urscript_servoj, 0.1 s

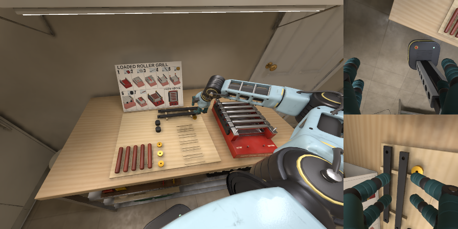R joints 94 86 -102 115 -112 65 50, 490 -406 108, 43 -10 -90, -87 23 -44, 27, tips 19 -22 131, 19 22 131, -19 22 131, -19 -22 131. L joints 6 126 23 105 134 -104 117, 349 340 388, 0 0 -100, 0 -100 0, 112, tips 19 66 131, 19 -66 131, -19 -66 131, -19 66 131. Torso joints 718. Base. Head -28 46. Camera 123 -38 559, 61 -33 -72, -48 -88 0
servoj([1.6458, 1.5017, -1.7740, 2.0135, -1.9616, 1.1281, 0.8673]) # right
rq_move(193) # right
set_thumb([0.019, -0.022, 0.131]) # right
set_index([0.019, 0.022, 0.131]) # right
set_middle([-0.019, 0.022, 0.131]) # right
set_ring([-0.019, -0.022, 0.131]) # right
servoj([0.1039, 2.1978, 0.3974, 1.8410, 2.3345, -1.8096, 2.0353]) # left
rq_move(0) # left
set_thumb([0.019, 0.066, 0.131]) # left
set_index([0.019, -0.066, 0.131]) # left
set_middle([-0.019, -0.066, 0.131]) # left
set_ring([-0.019, 0.066, 0.131]) # left
set_torso([0.718])
set_base([0.000, 0.000, 0.0000])
set_head([-0.4951, 0.7990])

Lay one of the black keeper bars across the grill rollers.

servoj([1.6473, 1.4478, -1.7697, 1.9750, -1.9278, 1.1610, 0.8781]) # right
set_thumb([0.019, -0.021, 0.131]) # right
set_middle([-0.019, 0.021, 0.131]) # right
servoj([0.1046, 2.1969, 0.3968, 1.8411, 2.3339, -1.8101, 2.0349]) # left
set_base([0.000, 0.000, 0.0004])
